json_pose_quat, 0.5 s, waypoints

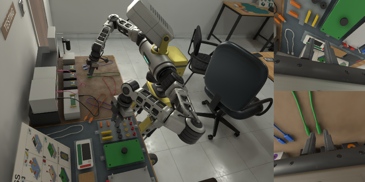R 399 -252 43, 23 1 -97, -5 100 0, 22. L 354 299 185, 25 7 -97, -25 97 0, 26. Base. Camera 523 797 902, -32 -65 -69, -94 30 15
{"right": {"position": [0.399, -0.252, 0.043], "rotation": [0.114, -0.023, 0.993, 0.003], "gripper": 0.022}, "left": {"position": [0.354, 0.299, 0.185], "rotation": [0.130, -0.127, 0.983, 0.016], "gripper": 0.026}, "base": [0.000, 0.000, 0.000]}

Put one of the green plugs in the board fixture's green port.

{"right": {"position": [0.402, -0.253, 0.016], "rotation": [0.112, -0.024, 0.993, 0.002]}, "left": {"position": [0.354, 0.300, 0.185]}}
